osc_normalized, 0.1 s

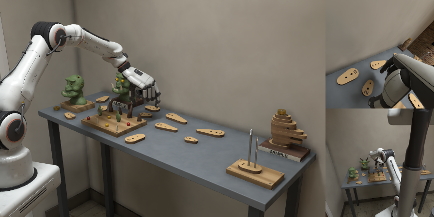R 770 -203 938, 13 0 -99, 4 -100 1, 64, tips 21 8 177, 21 124 178, 9 62 105, -14 57 93, -31 55 85. Base. Camera -757 -810 1513, 89 30 -35, 32 -95 -1

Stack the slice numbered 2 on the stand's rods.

[0.010, 0.002, -0.025, 0.000, 0.000, 0.000, 0.05, 0.000, 0.000, 0.000, 0.000, 0.000, 0.000, 0.000, 0.000, 0.000, 0.000, 0.000, 0.000, 0.000, 0.000, 0.000, 0.000, 0.000, 0.000]
